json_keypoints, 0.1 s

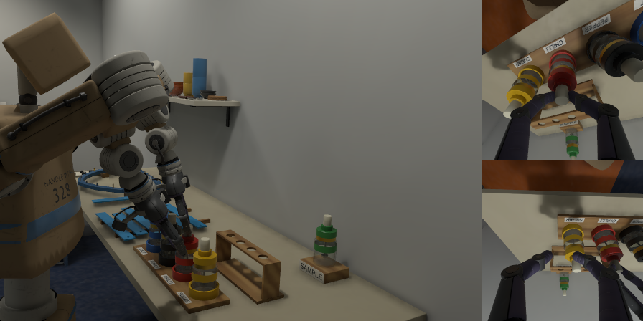R 351 -104 161, 48 22 -85, -38 93 3, 31, tips 0 -24 146, 0 24 147. L 377 62 146, 29 -3 -96, 1 100 -3, 14, tips 0 15 144, 0 -16 145. Base. Camera 346 -1041 527, 14 97 -18, 99 -14 4
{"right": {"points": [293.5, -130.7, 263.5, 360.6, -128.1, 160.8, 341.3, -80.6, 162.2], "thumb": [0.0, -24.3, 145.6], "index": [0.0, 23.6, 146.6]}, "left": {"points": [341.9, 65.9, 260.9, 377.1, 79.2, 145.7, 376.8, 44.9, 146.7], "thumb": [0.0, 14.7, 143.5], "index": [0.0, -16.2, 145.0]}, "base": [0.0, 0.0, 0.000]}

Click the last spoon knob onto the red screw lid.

{"right": {"points": [293.6, -130.8, 263.2, 360.7, -128.4, 160.5, 341.4, -80.8, 161.9], "thumb": [0.0, -23.8, 145.7], "index": [0.0, 23.1, 146.8]}, "left": {"points": [342.2, 65.6, 260.7, 377.3, 72.3, 145.6, 377.1, 51.2, 146.3], "thumb": [0.0, 9.8, 141.0], "index": [0.0, -7.2, 142.1]}, "base": [-0.1, -0.2, 0.000]}
